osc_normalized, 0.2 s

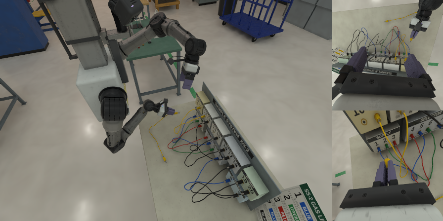R 354 -62 202, 86 -21 -47, -24 -97 1, 6. L 401 -165 524, -34 -21 -92, 17 94 -28, 94. Base. Camera 175 -768 1033, 13 66 -74, 96 -26 -6

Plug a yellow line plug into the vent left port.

[0.255, 0.044, 0.069, 0.004, 0.010, 0.142, 1.00, 0.000, 0.000, 0.000, 0.000, 0.000, 0.000, -1.00, 0.000, 0.000, 0.000]
